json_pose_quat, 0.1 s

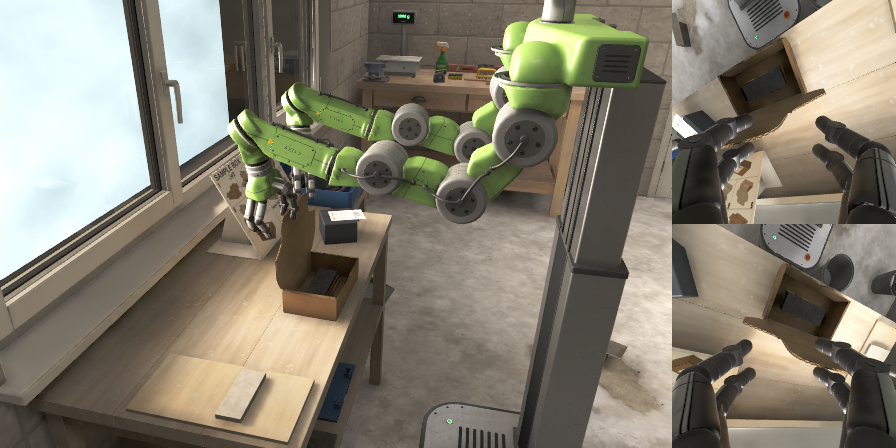R 612 -100 255, -10 24 -97, -37 89 26, 69, tips 19 -43 147, 18 43 146, -18 43 147, -18 -43 147. L 623 100 254, -12 -23 -97, 44 86 -26, 69, tips 18 42 146, 18 -42 147, -18 -43 146, -18 43 146. Base. Camera 190 1238 822, 22 -88 -43, -97 -24 0
{"right": {"position": [0.612, -0.100, 0.255], "rotation": [0.027, 0.192, -0.973, -0.127], "gripper": 0.069, "thumb": [0.019, -0.043, 0.147], "index": [0.018, 0.043, 0.146], "middle": [-0.018, 0.043, 0.147], "ring": [-0.018, -0.043, 0.147]}, "left": {"position": [0.623, 0.100, 0.254], "rotation": [0.032, -0.233, -0.964, 0.126], "gripper": 0.069, "thumb": [0.018, 0.042, 0.146], "index": [0.018, -0.042, 0.147], "middle": [-0.018, -0.043, 0.146], "ring": [-0.018, 0.043, 0.146]}, "base": [0.000, 0.000, 0.000]}

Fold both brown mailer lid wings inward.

{"right": {"position": [0.613, -0.101, 0.226], "rotation": [0.023, 0.186, -0.974, -0.129], "gripper": 0.070}, "left": {"position": [0.623, 0.100, 0.225], "rotation": [0.031, -0.226, -0.965, 0.126], "thumb": [0.018, 0.043, 0.146], "index": [0.018, -0.043, 0.147]}}
